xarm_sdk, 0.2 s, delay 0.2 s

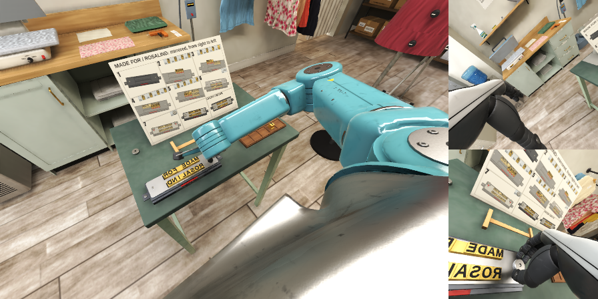R 427 -222 41, 0 0 -100, 83 -56 -1, 21, tips 14 28 124, 24 64 125, 6 64 125. L 504 353 419, 0 0 -100, -100 0 0, 96, tips 15 12 123, 21 -106 124, 4 -106 125. Base. Head -38 52. Camera 120 -46 519, 49 -38 -79, -61 -79 0
right.set_servo_cartesian([426.6, -222.2, 40.8, -179.7, 0.0, 55.7])
right.set_gripper_position(189)
right.move_thumb(14.1, 27.9, 124.1)
right.move_index(23.9, 64.0, 124.7)
right.move_middle(6.4, 64.4, 125.4)
left.set_servo_cartesian([503.9, 353.0, 419.4, 180.0, -0.1, -90.0])
left.set_gripper_position(850)
left.move_thumb(15.2, 12.0, 123.1)
left.move_index(21.2, -105.7, 124.2)
left.move_middle(4.1, -106.2, 125.3)
base.move(0.0, 0.0, 0.0)
head.move(-37.8, 51.9)

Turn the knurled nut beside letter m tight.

right.set_servo_cartesian([425.5, -223.2, 40.3, -179.8, 0.2, 107.4])
right.set_gripper_position(302)
right.move_thumb(14.2, 22.2, 124.0)
right.move_index(23.9, 70.7, 125.2)
right.move_middle(6.4, 71.2, 125.3)
left.set_servo_cartesian([503.5, 352.7, 419.8, 180.0, 0.0, -90.0])
base.move(0.1, -0.1, 0.0)
head.move(-37.7, 51.9)
